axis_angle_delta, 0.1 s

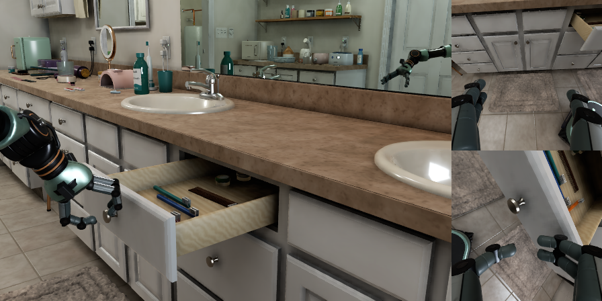R 234 -327 57, 42 -41 -81, 19 -84 52, 29, tips 0 -24 129, 12 23 130, -12 23 131. L 472 308 160, 56 -54 -63, -74 -67 -8, 126, tips 0 75 145, 12 -74 147, -12 -74 147. Camera -545 -671 407, 96 12 -25, 12 -99 0

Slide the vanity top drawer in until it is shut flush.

right position: 0.5 -0.1 -3.8; rotation: -0.45 0.51 0.73 5.3; gripper: 2.9; thumb: 0.0 0.0 0.0; index: 0.0 0.0 0.0; middle: 0.0 0.0 -0.1
left position: 0.1 -0.1 0.0; rotation: 0.94 -0.05 -0.33 0.1
